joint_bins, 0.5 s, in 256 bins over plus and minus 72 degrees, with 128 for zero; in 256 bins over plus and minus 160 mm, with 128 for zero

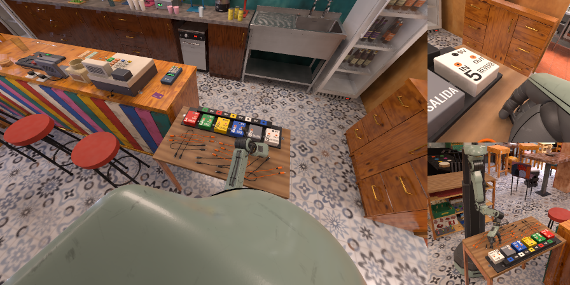R joints -22 7 100 -33 -82 83, 619 107 20, 28 19 -94, 54 -84 -1, 52, tips 19 7 149, 19 105 150, 8 52 88, -14 49 78. Torso joints 669. Base. Head 38 57. Camera 86 43 817, 44 34 -84, 61 -79 0

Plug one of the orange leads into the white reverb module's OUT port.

128 129 132 128 124 126 116 129 129 128 128 127 128 128 128 129 128 128 128 128 128 128 128 128 128
